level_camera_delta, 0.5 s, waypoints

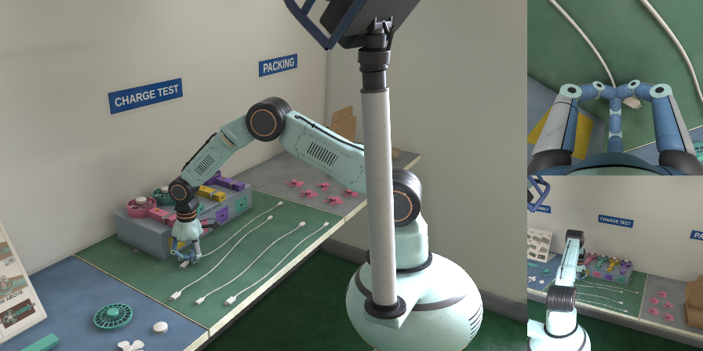R -239 792 1214, -1 100 0, -31 0 -95, 0, tips 0 -6 132, 7 5 133, -5 4 133. Base. Camera 796, 0 38 92, 100 1 0

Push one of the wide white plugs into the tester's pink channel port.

R521463505498532502500t500510493i485491488m513492488
